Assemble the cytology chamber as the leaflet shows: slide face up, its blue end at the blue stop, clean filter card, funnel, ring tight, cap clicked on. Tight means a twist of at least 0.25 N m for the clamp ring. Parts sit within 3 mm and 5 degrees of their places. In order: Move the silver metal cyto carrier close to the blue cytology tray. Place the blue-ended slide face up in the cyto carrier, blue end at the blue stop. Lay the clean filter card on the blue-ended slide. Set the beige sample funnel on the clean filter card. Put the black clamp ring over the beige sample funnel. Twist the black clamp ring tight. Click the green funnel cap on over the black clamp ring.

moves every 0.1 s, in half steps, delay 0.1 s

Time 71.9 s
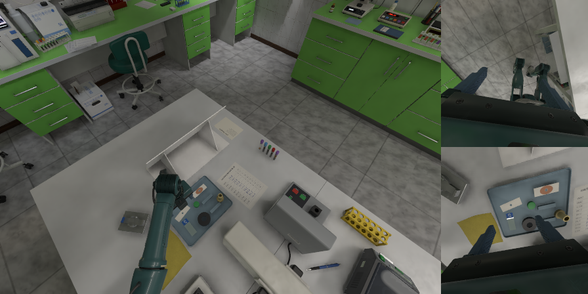C555 R465680304500600500571500570080e458631229 L268637245500600500599500511110e214612201

R530548439
R527542445500504500500
R523532457
R516522469
R509514480
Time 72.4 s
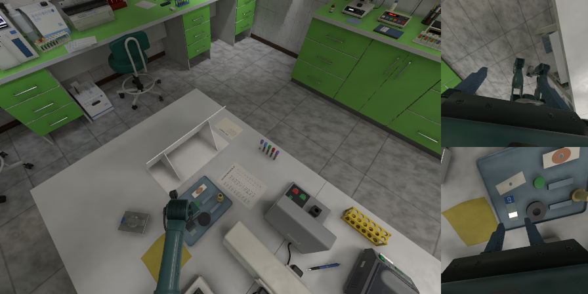C555 R473691289500600501573499568042e466640214 L268637245500600500599500511110e214612201

R504508491
R502504496
hold
R502500499499502498500
R500500500
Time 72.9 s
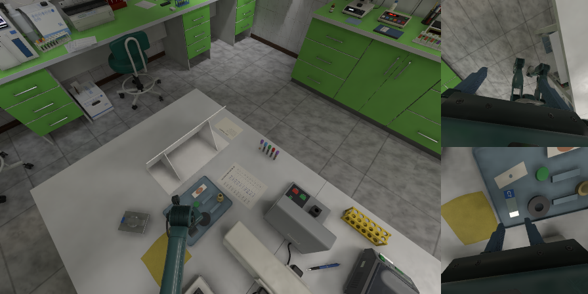C555 R474694286500600501573500568042e467642211 L268637245500600500599500511110e214612201

R498500501500500500500
hold
R500500500
R500506500
R499516498
R499532498
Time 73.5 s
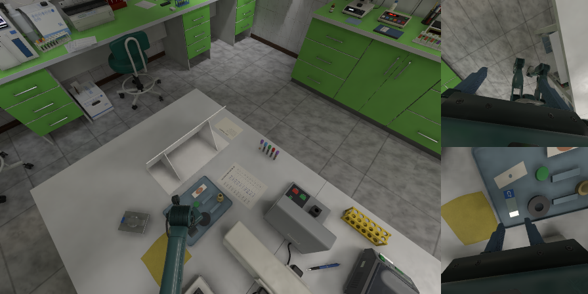C555 R474695286501600500573499568042e467642211 L268637245500600500599500511110e214612201

R499548498
R501556497499500503500
R499556498
R500544500
R500530500
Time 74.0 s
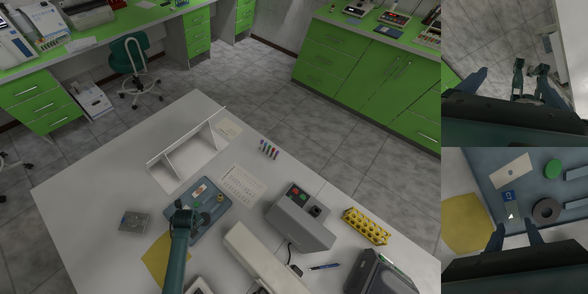C555 R474706286499600500574501568042e467643212 L268637245500600500599500511110e214612201

R500516500
R500508500
hold
hold
hold
R498502501500500500485
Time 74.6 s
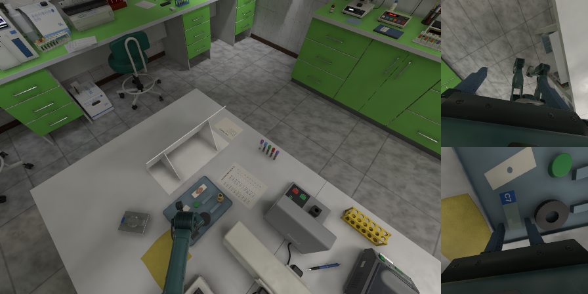C555 R474711286500600500574500568042e467644212 L268637245500600500599500511110e214612201

hold
R500502500
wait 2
R502506499
R502512499
R502518499
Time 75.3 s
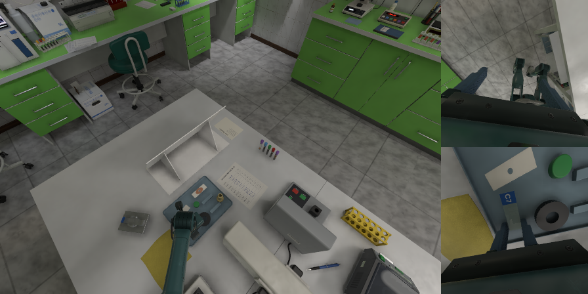C555 R474711286499600500574500568027e467644212 L268637245500600500599500511110e214612201

R502524499500500500496
hold
hold
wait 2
R502524499500500500497
hold
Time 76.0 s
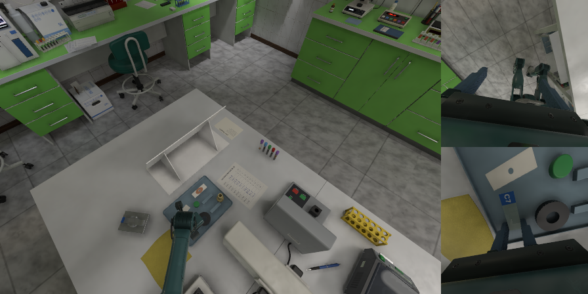C555 R474711286500600500573500568026e467644213 L267637245500600500599500511110e214612201

hold
R502524499500500500496
R502520499500500500508
R502516499
R502508499
R502494499
R503478501
R501456502
R498444501
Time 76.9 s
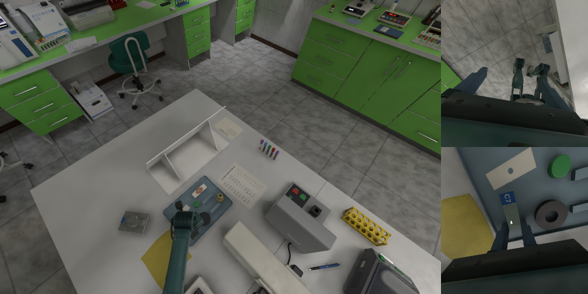C555 R474709286499600500573500568026e467644212 L268637245500600500599500511110e214612202

R491444501499498498500
R478450502499492498500
R452462506500482500500
R426478511500474500500
R407490513498468501500
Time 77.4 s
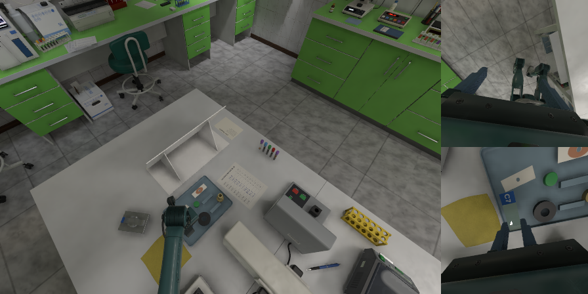C555 R469695287500600500569500573026e467642211 L268637245500600500599500511110e214612202

R394498515498462501500
R415502511501470502500
R461500506501486502500
hold
hold
